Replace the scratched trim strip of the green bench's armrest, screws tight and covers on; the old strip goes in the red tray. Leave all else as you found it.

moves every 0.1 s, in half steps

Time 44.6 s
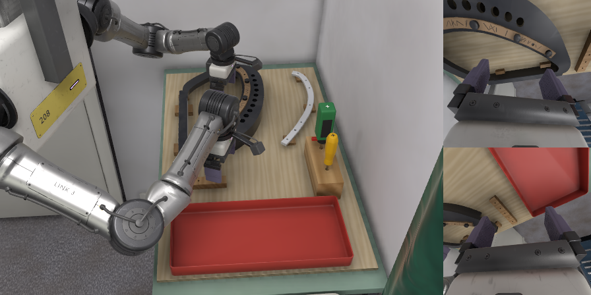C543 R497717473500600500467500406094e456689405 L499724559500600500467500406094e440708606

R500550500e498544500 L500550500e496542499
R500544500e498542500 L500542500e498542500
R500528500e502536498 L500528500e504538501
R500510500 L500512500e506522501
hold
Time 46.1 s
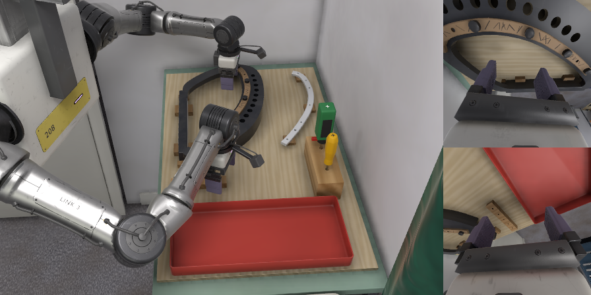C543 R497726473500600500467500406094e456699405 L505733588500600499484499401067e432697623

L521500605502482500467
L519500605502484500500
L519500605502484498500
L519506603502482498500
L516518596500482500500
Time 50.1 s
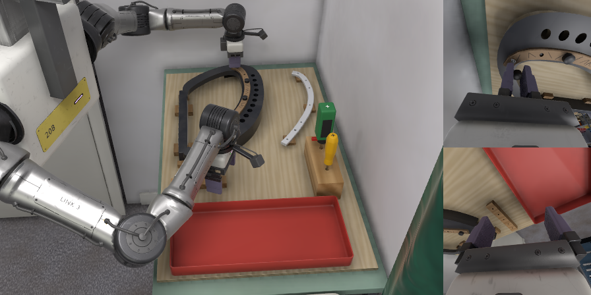C543 R497726473500600500467500406094e456699405 L507742621500600502505502400016e426698623

L427502431
L434522436e441522490
L448544451
L471566471
L492578488
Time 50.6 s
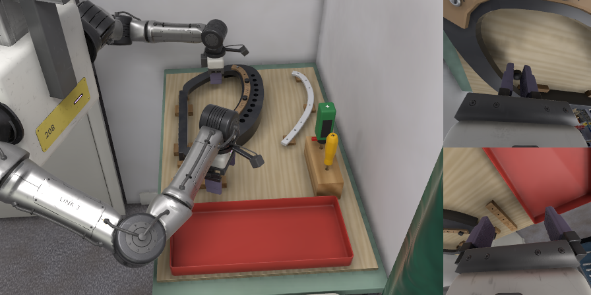C543 R497726473500600500467500406094e456698405 L492751607500600500505500400016e412705620

L500566498
L502546500500500500514
L500524502
hold
L500500500
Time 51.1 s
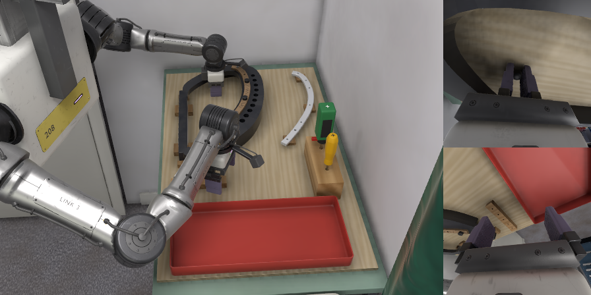C543 R497726473500600500467500406094e456698405 L492762606499600500505500400016e412709617

hold
hold
hold
hold
hold
L500476502
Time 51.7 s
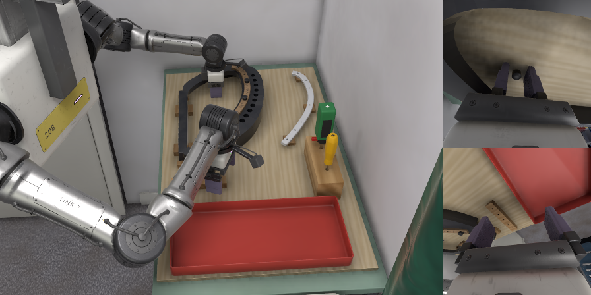C543 R497726473500600500467500406094e456699405 L492762606500600500505500400030e412709617

L500448500
L502422500
L510414500500500500504
L539434497
L571460490
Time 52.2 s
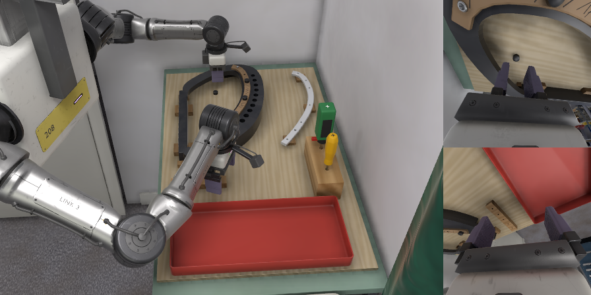C543 R497726473500600500467500406094e456699405 L496744606500600500505500400030e416703621

L591480487
L595492488
L581498489
L562500492
L535502496
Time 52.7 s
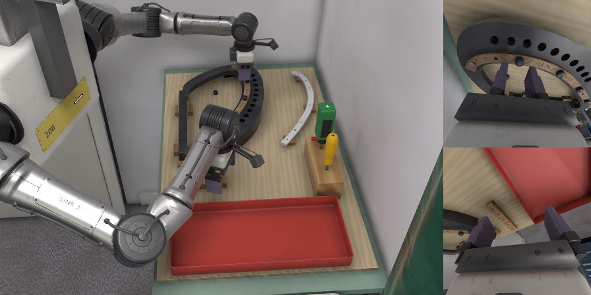C543 R497726473500600500467500406094e456698405 L518741603499600500505500400034e438698621

hold
hold
hold
L500512500
L498524498
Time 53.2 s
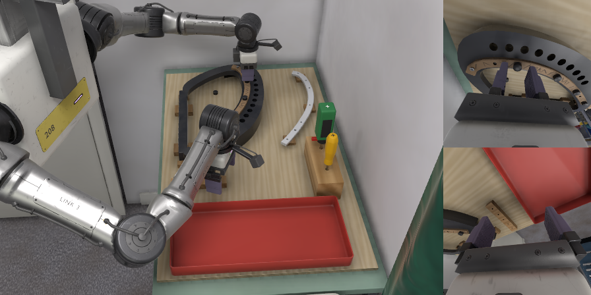C543 R497726473500600500467500406094e456698405 L519742603500600500505500400034e439698620

L496528497
L498526498
L500516500
hold
hold
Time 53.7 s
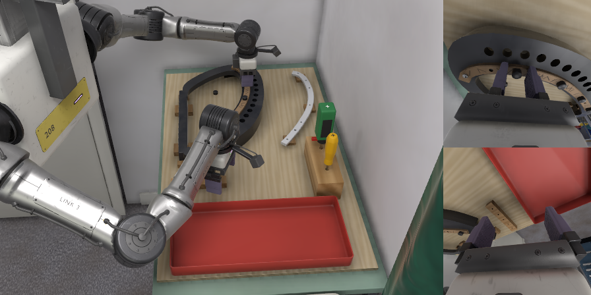C543 R497726473500600500467500406094e456698405 L519747603500600500505500400034e439700619

L500502500500500500466
hold
hold
hold
hold
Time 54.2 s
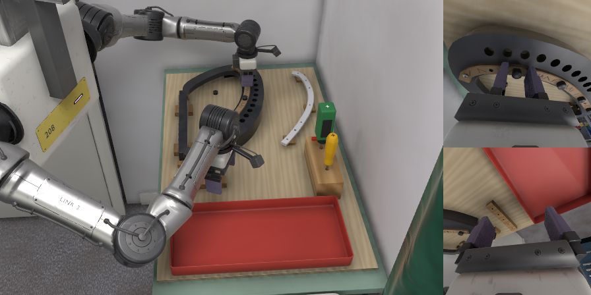C543 R497726473500600500467500406094e456699405 L519747603500600500505500400028e439700619

L500502500
hold
hold
L500502500502500500500
L500500500516500501500
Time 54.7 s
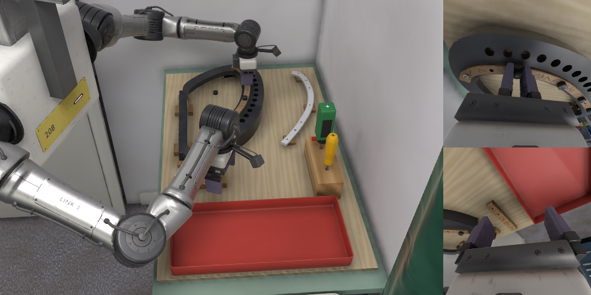C543 R497726473500600500467500406094e456699405 L519747603500600500505500400016e439700619

L500498500528500501500
L500500498522500502500
hold
hold
hold
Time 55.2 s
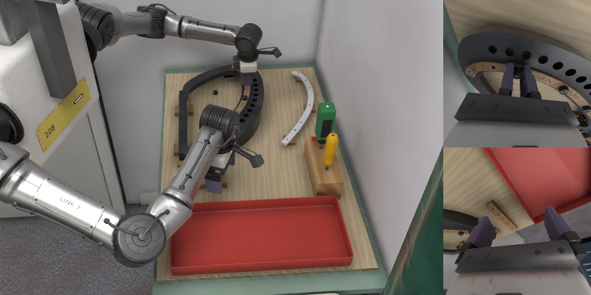C543 R497726473500600500467500406094e456699405 L519746603499599514505514401016e441698620

hold
hold
hold
hold
hold
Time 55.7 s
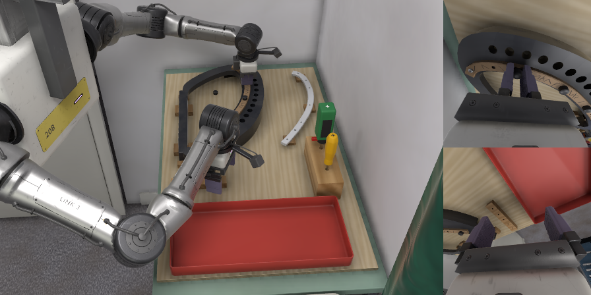C543 R497726473500600500467500406094e456699405 L519746603499599514505514401016e441698620

hold
L500496502
L499490504
L500486502492500499500
L496488499484500499500
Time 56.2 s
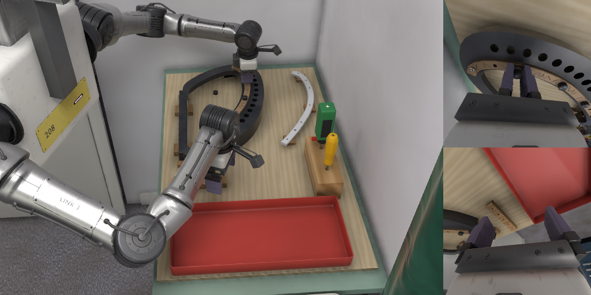C543 R497726473500600500467500406094e456699405 L519744603499599510505510401016e441697620

L481488493482500499500
L464488488482500499500
L438494485
L422508483
L434534485
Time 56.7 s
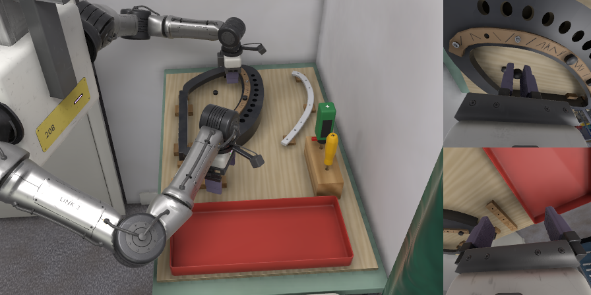C543 R497726473500600500467500406094e456698405 L505744600500600500505500400016e428700622

L457556491
L483566495
L496568497
L502556500
L500540500500500500514
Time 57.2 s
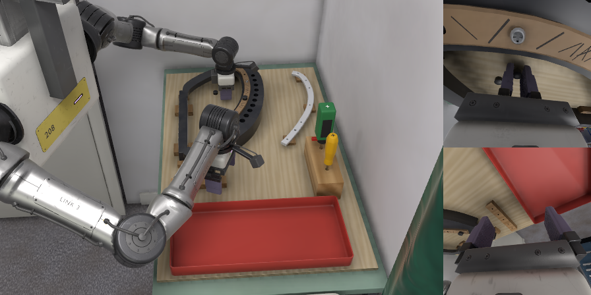C543 R497726473500600500467500406094e456699405 L501760599500600500505500400016e422707619

L500520500
hold
hold
hold
hold
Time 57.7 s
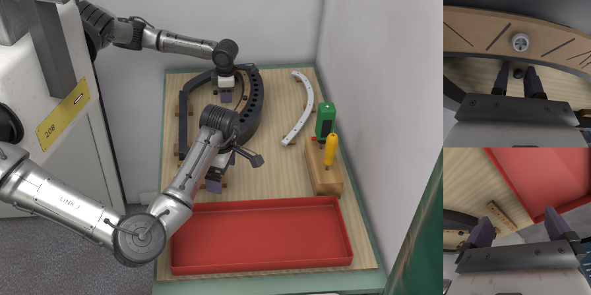C543 R497726473500600500467500406094e456699405 L501762599500600500505500400029e422707618

hold
hold
hold
hold
hold
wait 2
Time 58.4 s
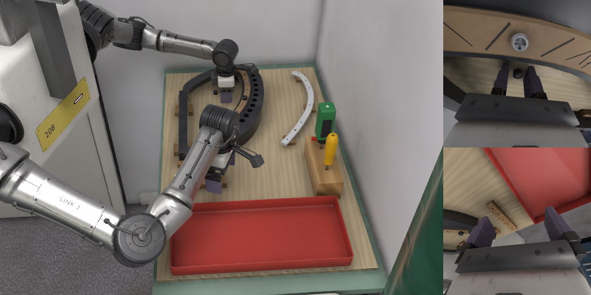C543 R497726473500600500467500406094e456699405 L501762599500600500505500400029e422707618

L500478498
L500450498
L502426500
L505418497500500500504
L520432475
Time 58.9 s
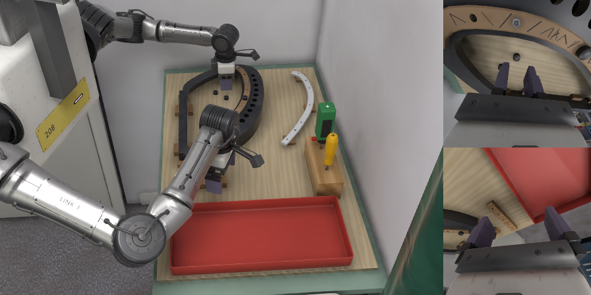C543 R497726473500600500467500406094e456699405 L502746598500600500505500400030e423703621

L539454450
L552476434
L554492430
L549498439
L537500451
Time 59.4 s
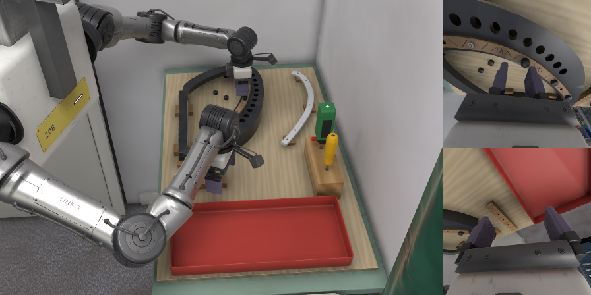C543 R497726473500600500467500406094e456698405 L515741581500600501505501400034e441702618

L520500475
L506500491
hold
hold
L500512500
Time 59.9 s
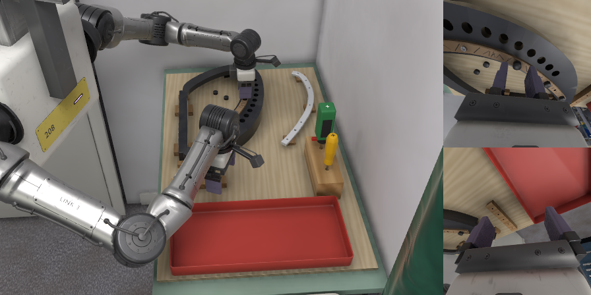C543 R497726473500600500467500406094e456698405 L516741579500600500505500400034e444703616

L500524502
L500530502
L500526502
L500516500
hold
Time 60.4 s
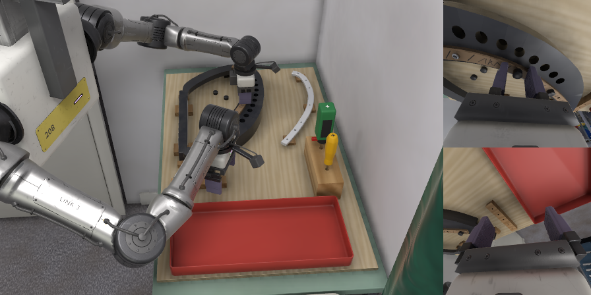C543 R497726473500600500467500406094e456698405 L516747579500600500505500400034e443705615

hold
L500502500500500500466
hold
hold
hold
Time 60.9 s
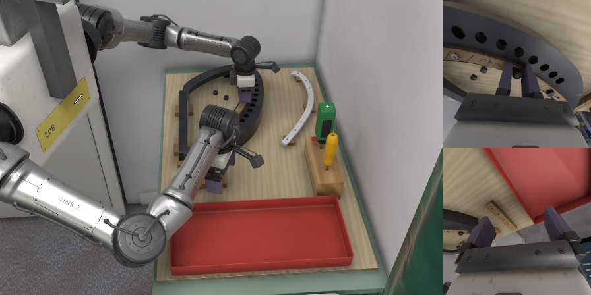C543 R497726473500600500467500406094e456699405 L516747579500600500505500400017e443705615

hold
hold
L500502500498500500500
L500500500484500499500
L500498502472500499500
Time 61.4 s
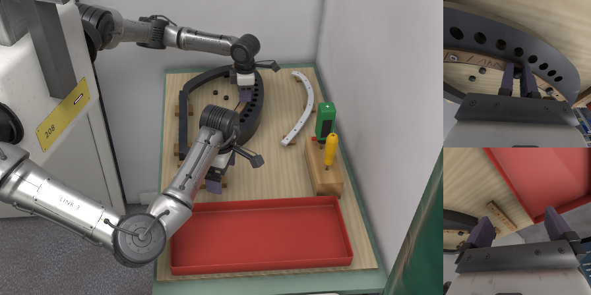C543 R497726473500600500467500406094e456699405 L516746579500600492505492400016e442705615

L500500502478500498500
L500502502492500499500
hold
hold
hold
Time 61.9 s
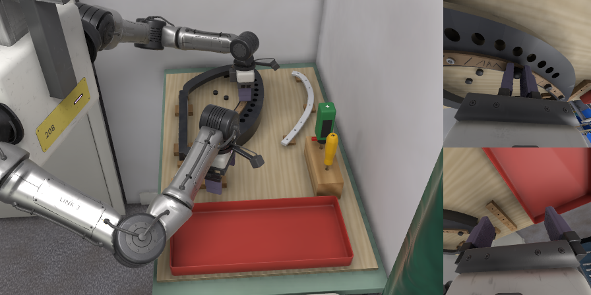C543 R497726473500600500467500406094e456699405 L516746579501599485505485401016e440706615

hold
hold
hold
hold
hold
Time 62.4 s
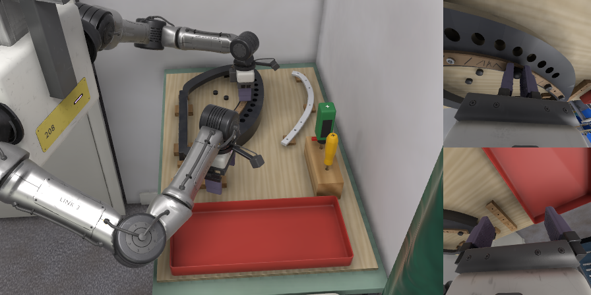C543 R497726473500600500467500406094e456699405 L516746579501599485505485401016e440706615

L500502500
L500496498
L499492496
L499488496508500501500
L496486499516500501500
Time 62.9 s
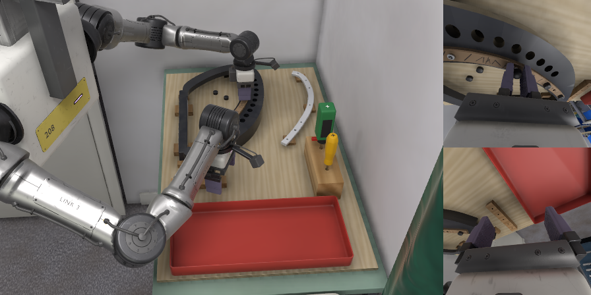C543 R497726473500600500467500406094e456699405 L516744579500599490505490401016e441705615

L485484506518500501500
L464488510518500501500
L437496512
L421508511504500501500
L434534509
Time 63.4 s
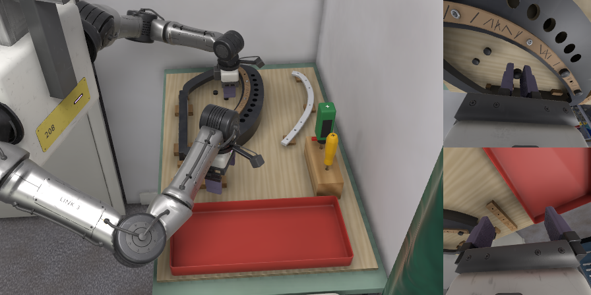C543 R497726473500600500467500406094e456698405 L502744581500600500505500400016e432702620

L461556505
L484568501
L496568501
L500554500
L502538500500500500514
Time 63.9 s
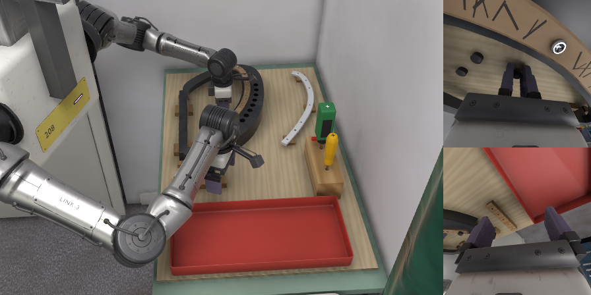C543 R497726473500600500467500406094e456698405 L498760582500600500505500400016e425707618

L502520500
hold
hold
hold
hold
hold
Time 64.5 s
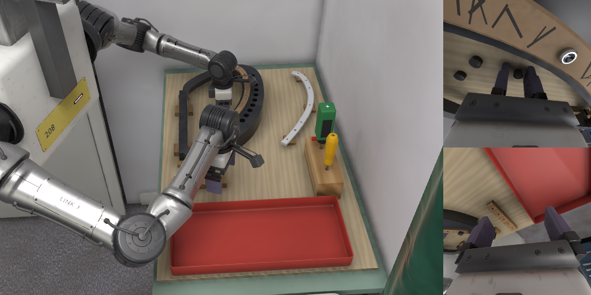C543 R497726473500600500467500406094e456699405 L499762582500600500505500400029e425708617

hold
hold
hold
L499478496
L499450496
L500426498
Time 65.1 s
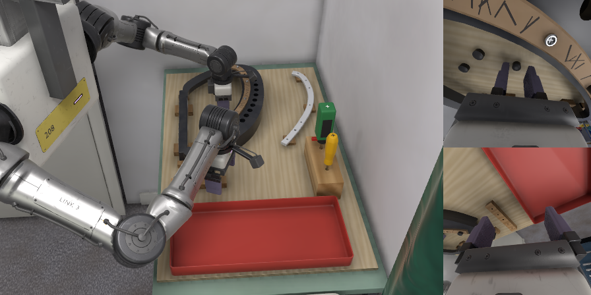C543 R497726473500600500467500406094e456699405 L498755581500600500505500400030e426706618

L503416494500500500504
L511430469
L521454439
L526478417
L529494414e577502477
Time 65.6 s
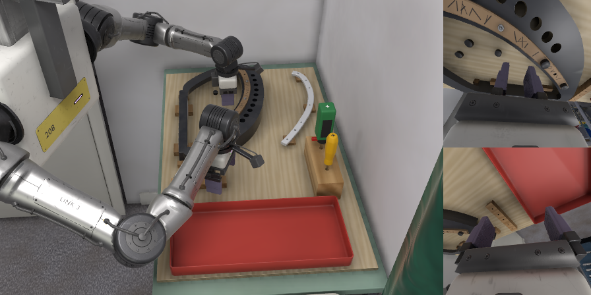C543 R497726473500600500467500406094e456699405 L503741568500600500505500400030e436703618

L525500425e567504477
L520500444
L510500467
hold
hold
